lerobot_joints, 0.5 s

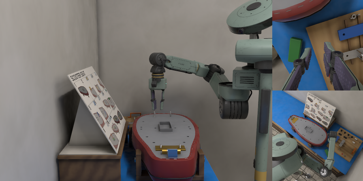R joints 73 106 -66 116 -64 103 -43, 605 -71 139, 0 0 -100, 100 6 0, 26. Torso joints 556. Base. Camera 134 1349 451, 38 -91 -15, -92 -38 -2
{"j1.pos": 72.9, "j2.pos": 106.5, "j3.pos": -66.1, "j4.pos": 116.3, "j5.pos": -64.1, "j6.pos": 102.8, "j7.pos": -43.3, "grip.pos": 22, "t1.pos": 555.6, "forward.pos": 0.0, "left.pos": 0.0, "turn_left.pos": 0.0}

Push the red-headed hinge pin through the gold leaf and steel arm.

{"j1.pos": 78.4, "j2.pos": 104.2, "j3.pos": -76.4, "j4.pos": 106.9, "j5.pos": -72.6, "j6.pos": 98.6, "j7.pos": -74.3, "grip.pos": 22, "t1.pos": 555.9, "forward.pos": -0.1, "left.pos": 0.0, "turn_left.pos": 0.0}
